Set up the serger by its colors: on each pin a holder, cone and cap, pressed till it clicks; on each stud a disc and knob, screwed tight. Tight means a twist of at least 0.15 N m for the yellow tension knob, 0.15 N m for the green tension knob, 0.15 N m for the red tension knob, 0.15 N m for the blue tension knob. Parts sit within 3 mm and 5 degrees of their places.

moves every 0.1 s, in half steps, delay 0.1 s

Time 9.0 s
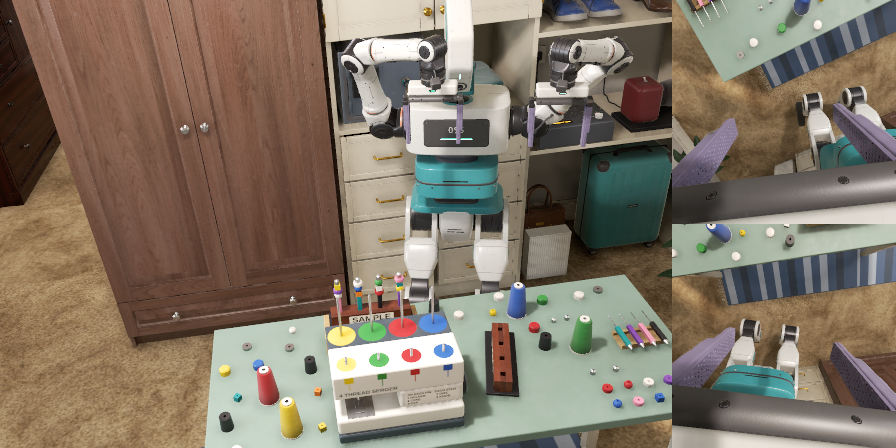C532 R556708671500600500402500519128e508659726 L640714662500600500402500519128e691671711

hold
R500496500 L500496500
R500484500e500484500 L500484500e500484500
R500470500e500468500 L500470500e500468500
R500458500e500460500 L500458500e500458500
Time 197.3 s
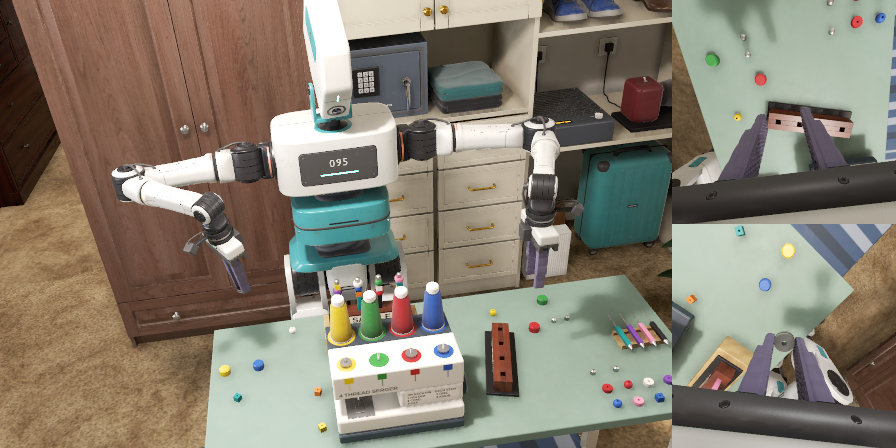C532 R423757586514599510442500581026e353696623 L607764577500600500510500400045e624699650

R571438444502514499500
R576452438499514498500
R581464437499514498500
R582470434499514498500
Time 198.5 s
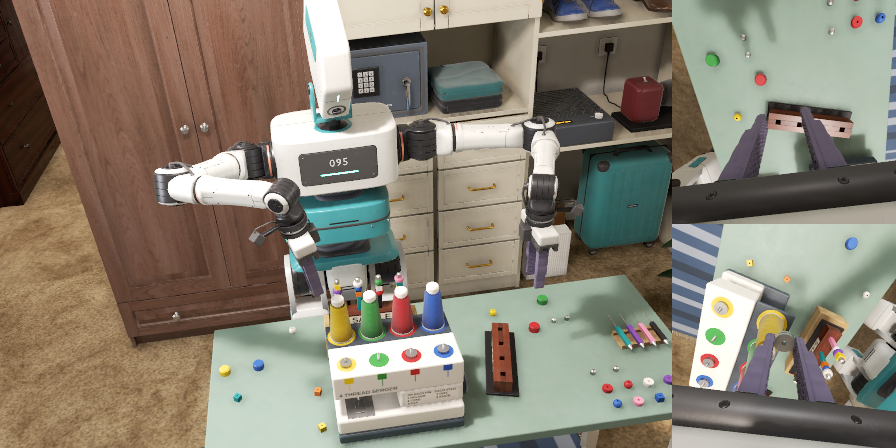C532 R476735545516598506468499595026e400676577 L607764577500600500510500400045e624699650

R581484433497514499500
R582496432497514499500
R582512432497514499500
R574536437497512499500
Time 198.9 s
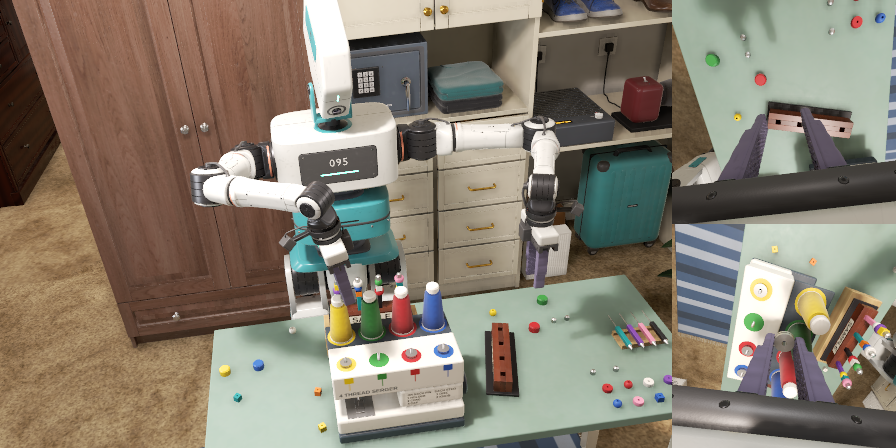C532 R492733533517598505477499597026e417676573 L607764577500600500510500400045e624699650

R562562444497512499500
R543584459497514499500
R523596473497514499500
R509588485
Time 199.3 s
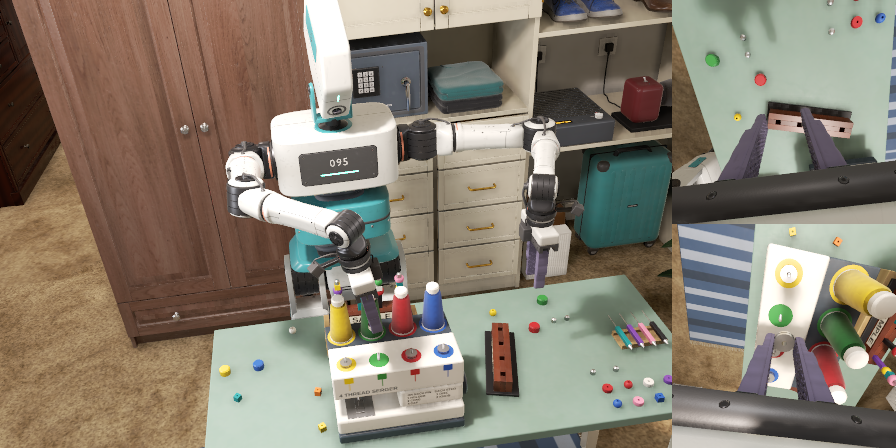C532 R505747523517599503487499599026e437683571 L607764577500600500510500400045e624699650

R501568494500504500500
R499536498
R499512498
hold
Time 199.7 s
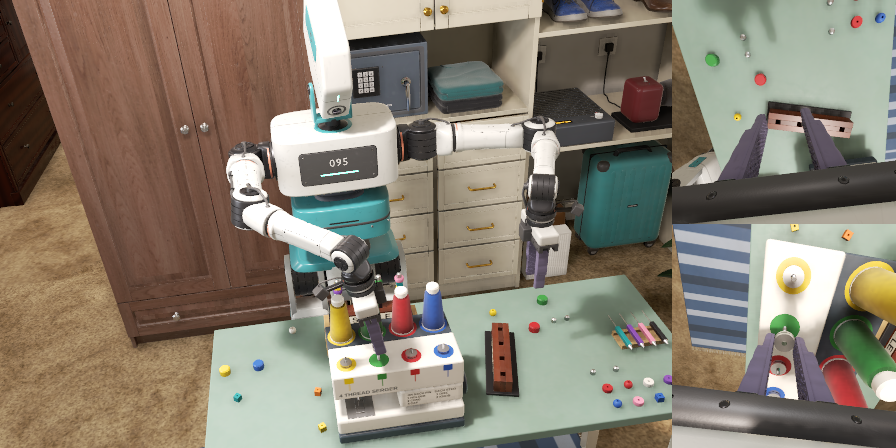C532 R506759521517598502490500599026e438691570 L607764577500600500510500400045e624699650

R498500501
hold
hold
R498506501
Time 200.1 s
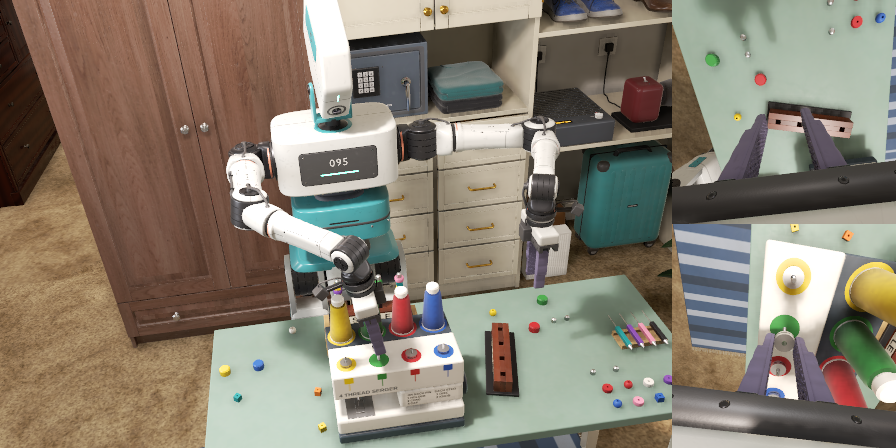C532 R505760522517599502490500599026e438691570 L607764577500600500510500400045e624699650

R498512501
R500518500
R500520500
R500522500
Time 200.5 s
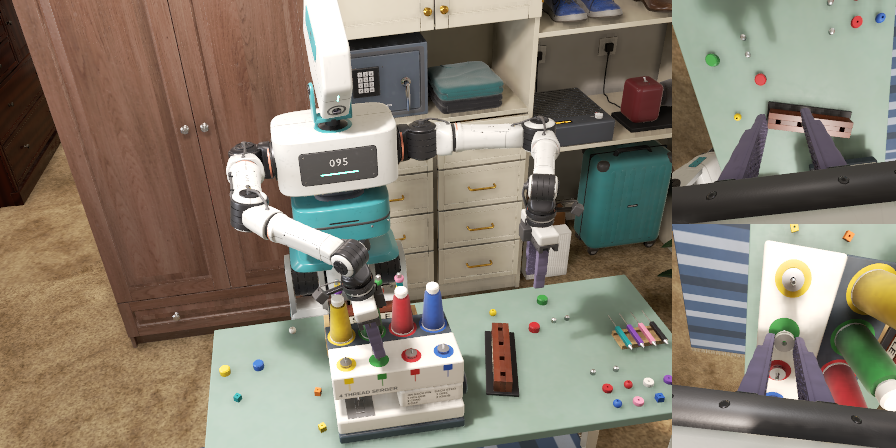C532 R505762522517599502490499599026e437692570 L607764577500600500510500400045e624699650

R500524500
R500522500
R500516500
R500508500
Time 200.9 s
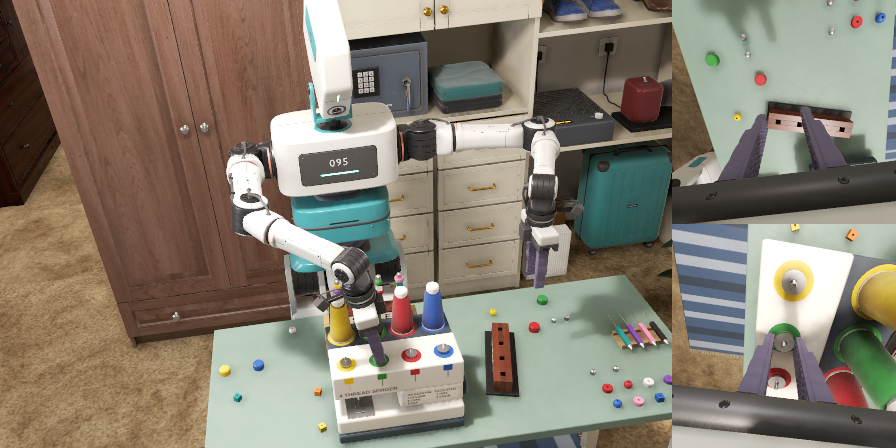C532 R505767522517599502490499599026e437695569 L607764577500600500510500400045e624699650

hold
hold
R500500500500502500512
hold
hold
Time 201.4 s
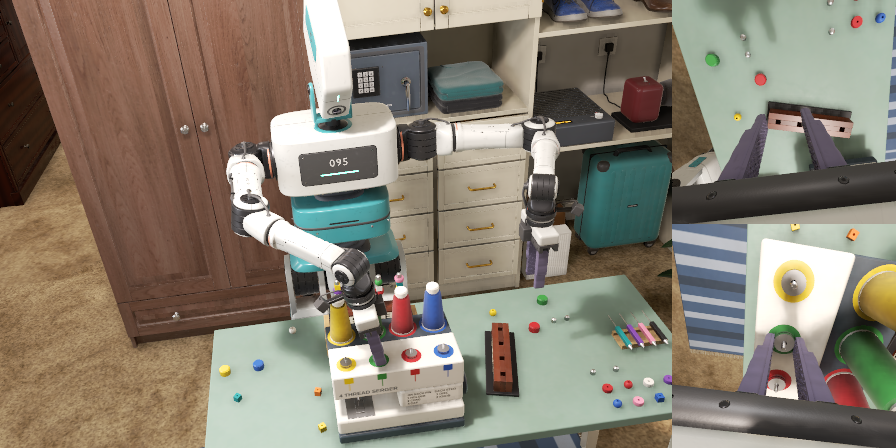C532 R505768522517599502490500600026e437695569 L607764577500600500510500400045e624699650

hold
hold
hold
R500496500
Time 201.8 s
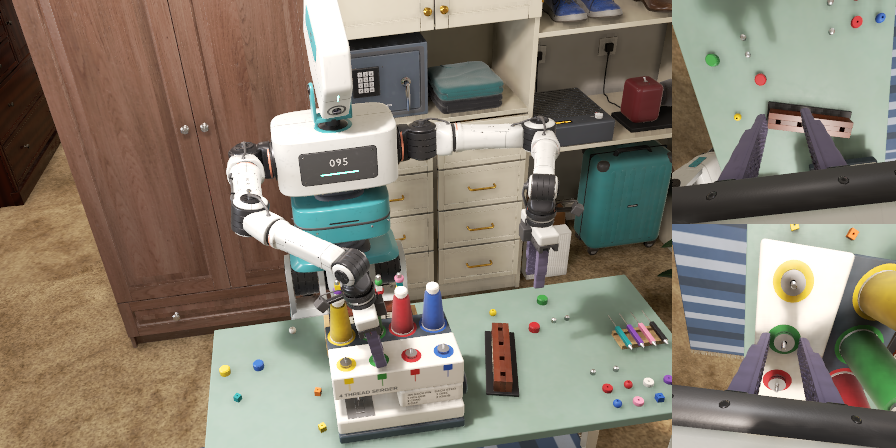C532 R505768522517599502491500600038e437695569 L607764577500600500510500400045e624699650

R500476500498498501500
R498450501499498503500
R493424504499496506500
R486408509500496507500e507442507
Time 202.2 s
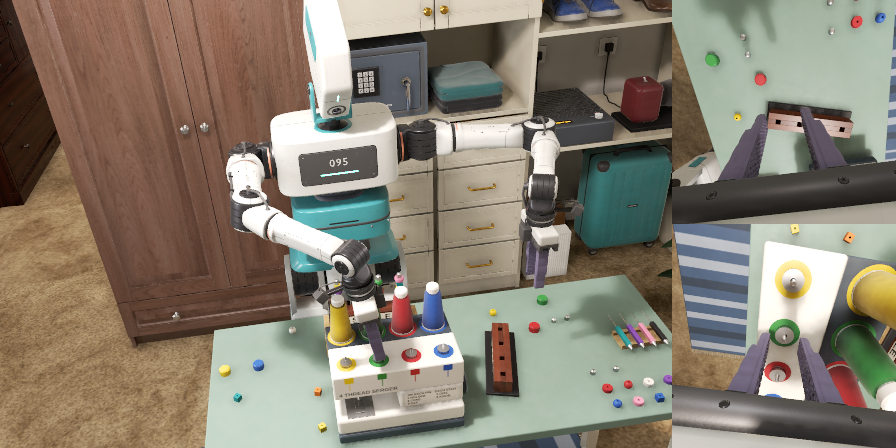C532 R505760522516599502490500599038e437692570 L607764577500600500510500400045e624699650

R475402516499496510500
R461408525499496510500
R442428536499496510500
R427448546499494510507
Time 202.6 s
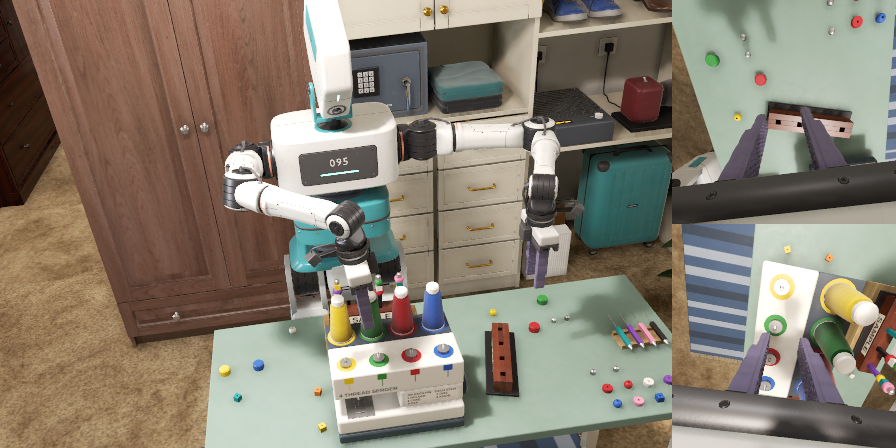C532 R498740526509600501486501599038e435679572 L607764577500600500510500400045e624699650

R417470552501494509500
R413490557501496509500
R411508558499496510500
R410518557499496510500
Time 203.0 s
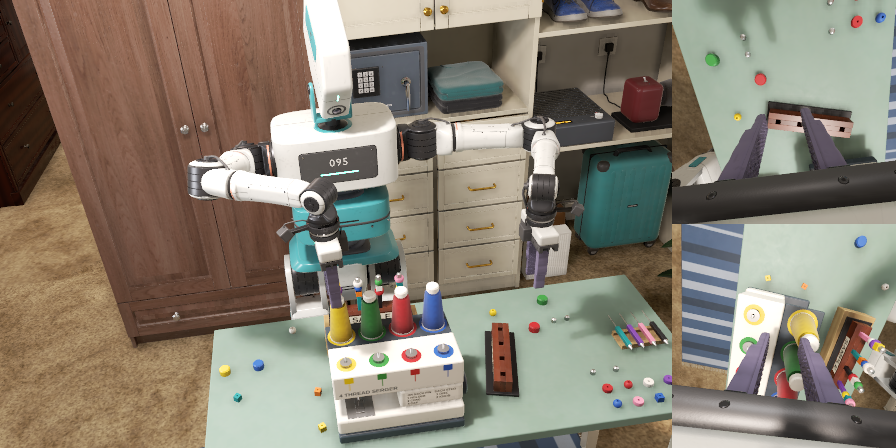C532 R478735539501600499482501598045e411672575 L607764577500600500510500400045e624699650

R410524557501496509500
R410524557502496511500
R413526557500496512500e427500534
R413526557499494510500e427502539
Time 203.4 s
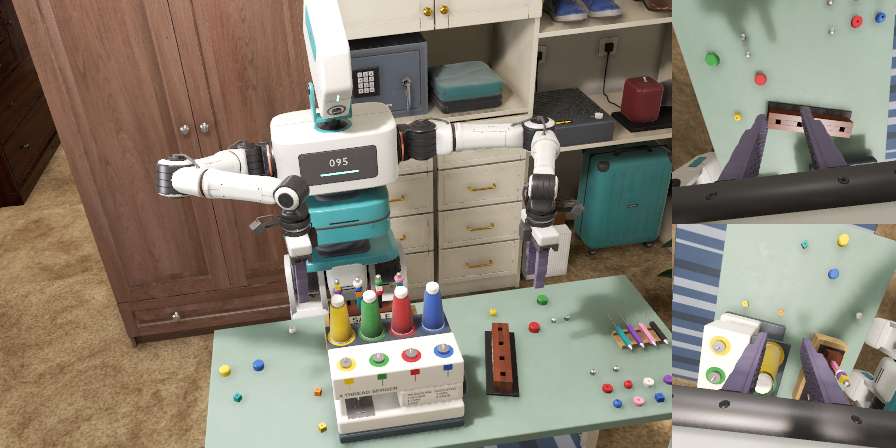C532 R458740551494600498479501598045e393672582 L607764577500600500510500400045e624699650

R413528557501494509500e429510540
R414532554499496510500
R419544551499496510500
R424554548499496510500
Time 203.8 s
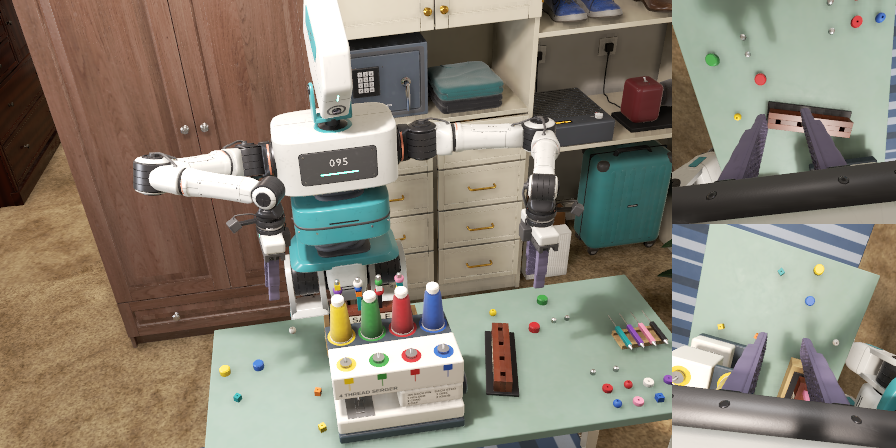C532 R440747563488599496475501597045e377676591 L607764577500600500510500400045e624699650

R432566543499496510500
R441574537499496510500
R453584530499496510500
R464592522499496510500e493530500
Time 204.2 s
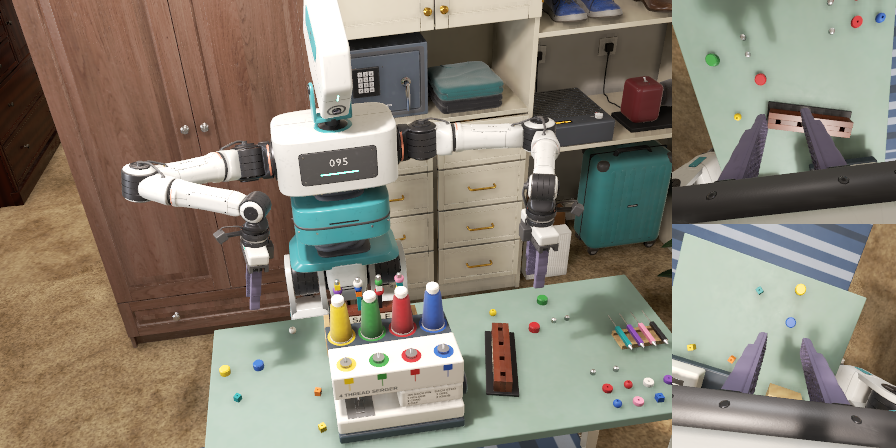C532 R427761570482598494472501596045e370682596 L607764577500600500510500400045e624699650

R474598514496496509500
R484600508496494509500
R490602504498494508500
R496602500496496509500
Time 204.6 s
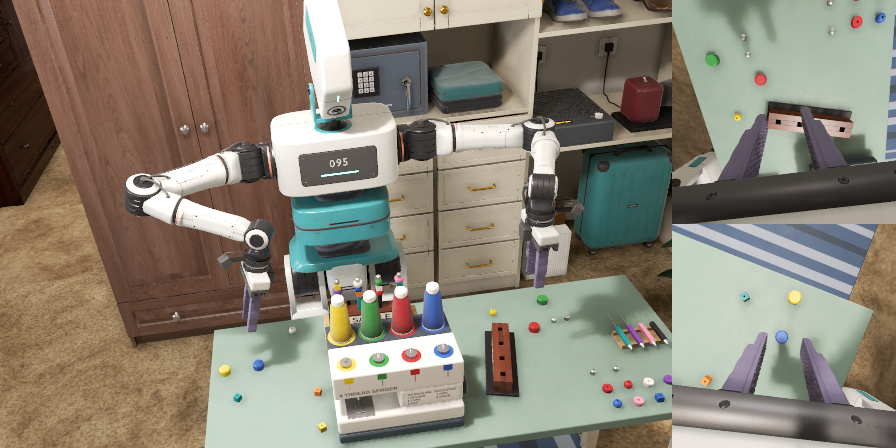C532 R422783573475596492469500595045e370690594 L607764577500600500510500400045e624699650

R499602498496496509500
R499598498497496507500e531564471 Le500498500
R499582498496496505500e521560484
R500562500
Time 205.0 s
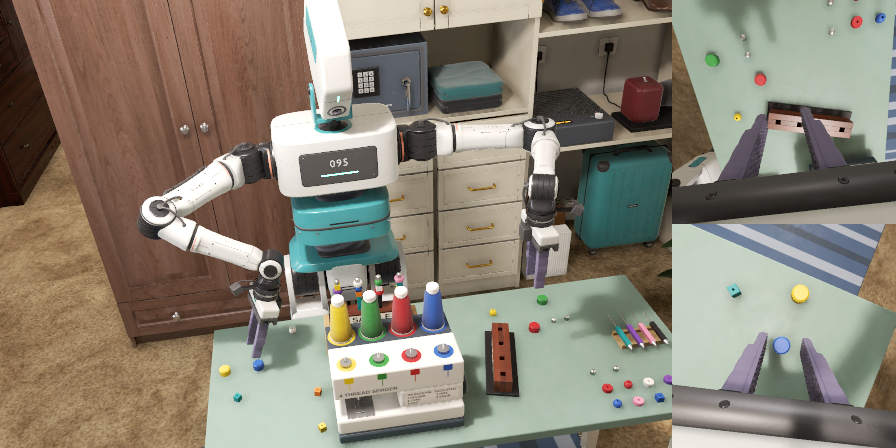C532 R422805573469594489466500594045e377702586 L607764577500600500510500400045e624699650

R500532500
R500510500500500500500
hold
R500498500
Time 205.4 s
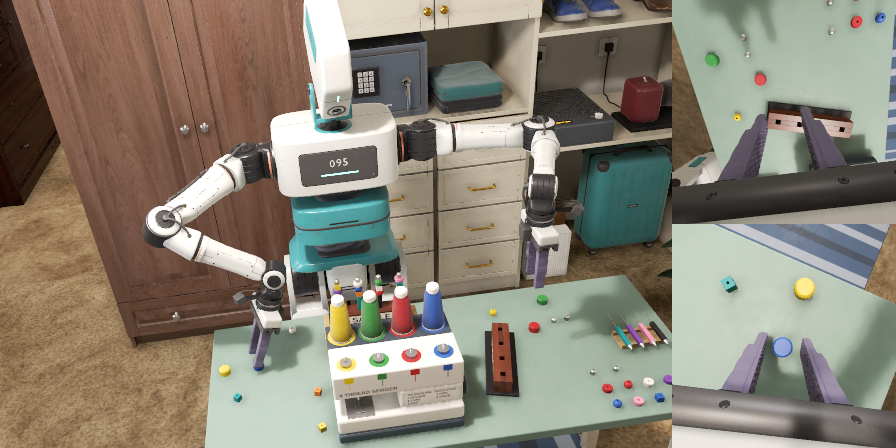C532 R422811573468594488465500594045e380708585 L607764577500600500510500400045e624698650

hold
hold
R500512500
R500524500
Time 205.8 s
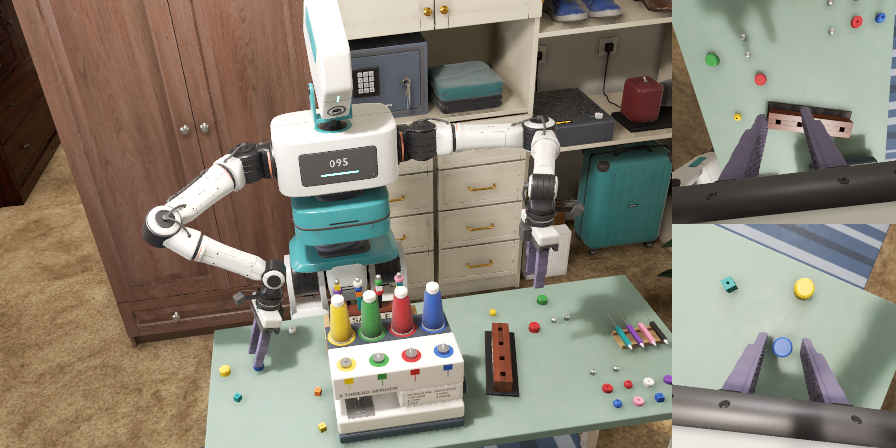C532 R422812573468594488465501594045e380708585 L607764577500600500510500400045e624698650

R500528500
R501526497
R500516500
hold
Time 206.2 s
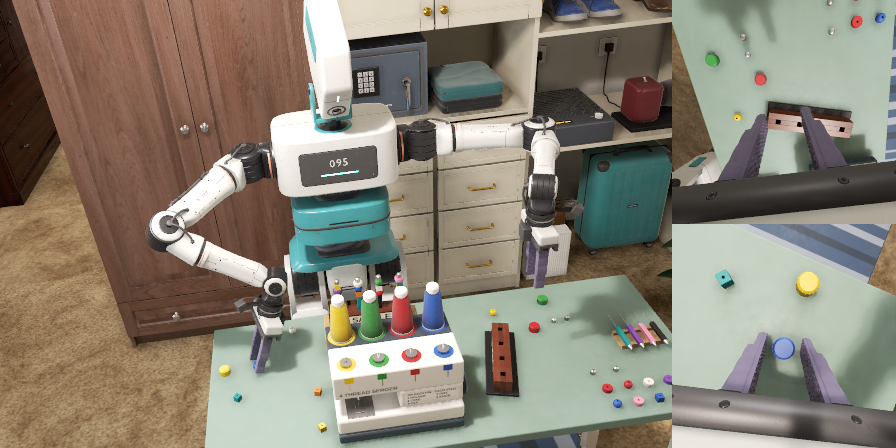C532 R422817573468594488465500594045e381711584 L607764577500600500510500400045e624698650

hold
R500500500500500500475
hold
hold
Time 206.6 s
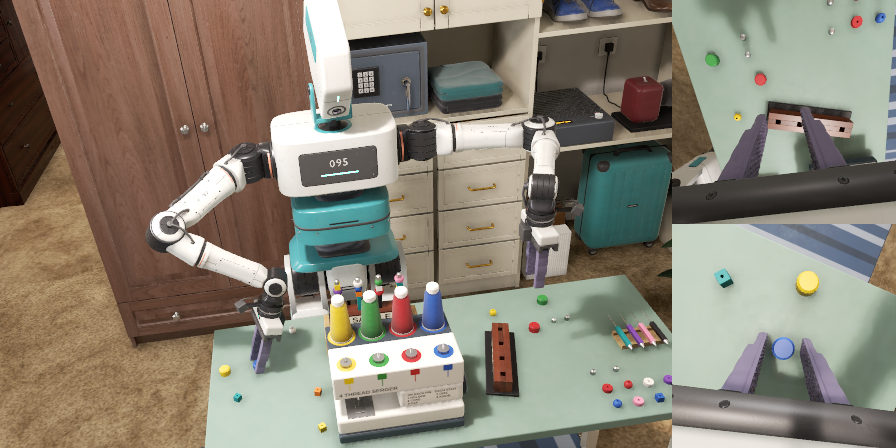C532 R422817573468594488465500594030e381711584 L607764577500600500510500400045e624698650

hold
hold
hold
R502474499500496500500
R502444499500492500500
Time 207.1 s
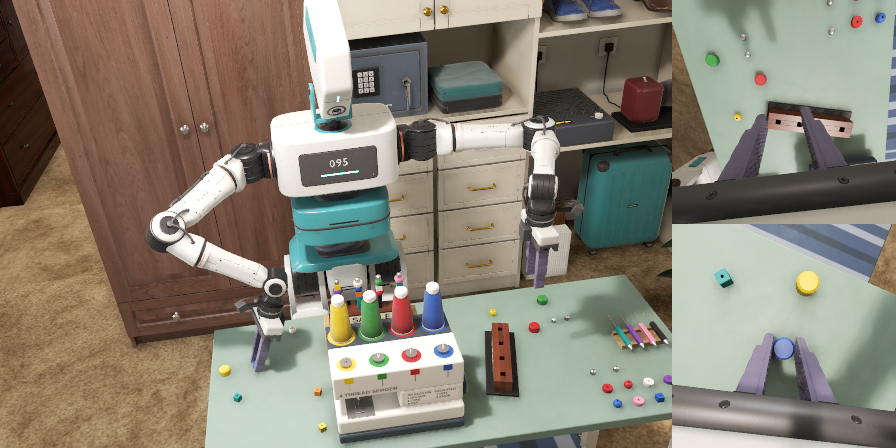C532 R422816573468594488465500594028e381711584 L607764577500600500510500400045e624698650

R499418498500482500500
R501402497500474500500e473438517
R501394497501470502500
R501392497499468503500
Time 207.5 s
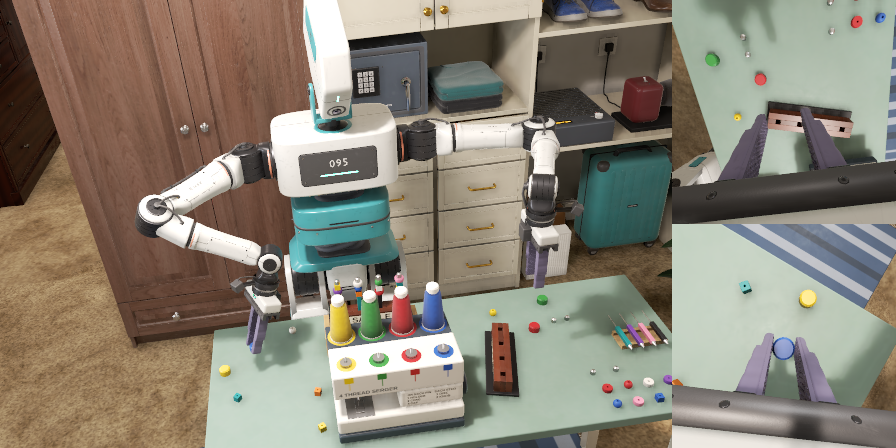C532 R422797572471594483451501587028e376701588 L607764577500600500510500400045e624699650

R501392497501468502500
R501394497501470502500
R501394497501470502500
R502392496501468502500e477454543
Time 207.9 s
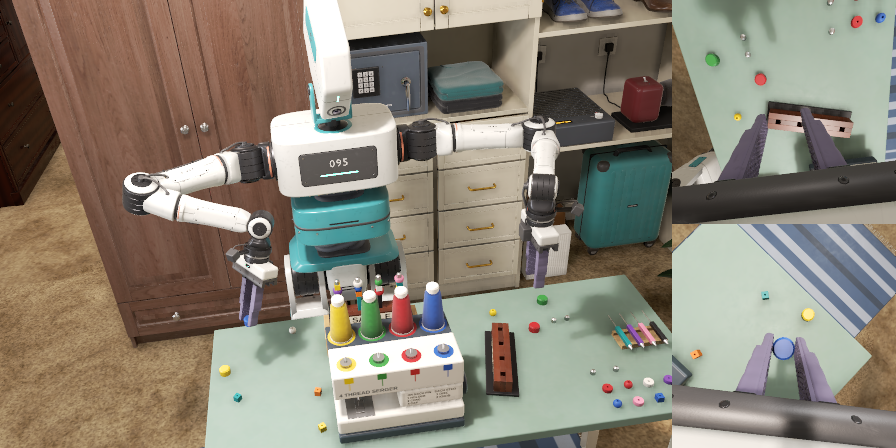C532 R422774572476594476432501573028e368690596 L607764577500600500510500400045e624699650

R506392494501468502500
R512394493500470500500
R524398490500470500500
R537402484501468502500
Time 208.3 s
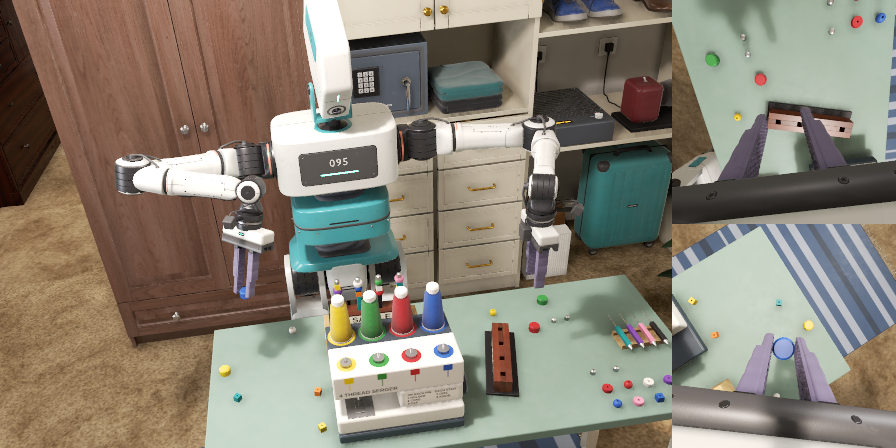C532 R425748570483594470415501552028e364679606 L607764577500600500510500400045e624698650

R557414474501468502500e534446479
R574430467500470500500e550444466
R588450463500470500500
R598470460499468498500
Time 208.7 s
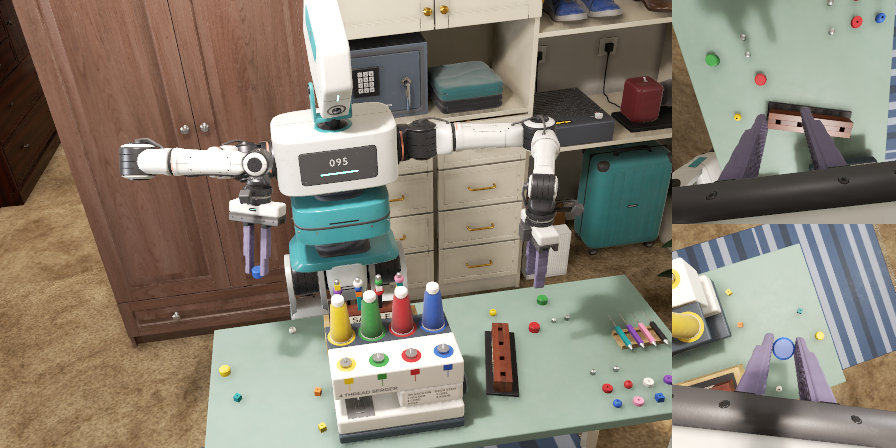C532 R438733565488594468406500534028e370670601 L607764577500600500510500400045e624698650

R601488458499468498500
R600498456497468499500e572484450
R603506457499468498500e573488454
R604508458499468498500
